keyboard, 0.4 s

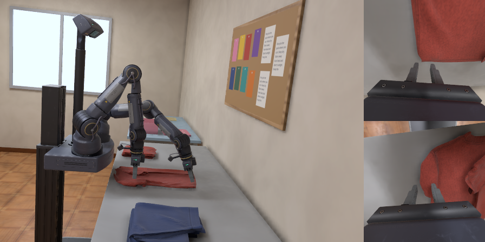R -197 572 1560, -1 100 7, -9 -7 99, 36. L 114 585 1617, 34 94 6, 4 -8 100, 30. Base. Camera 642, 2 16 99, 100 -10 0

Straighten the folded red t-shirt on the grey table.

R> f10 L> a1 f7 s1
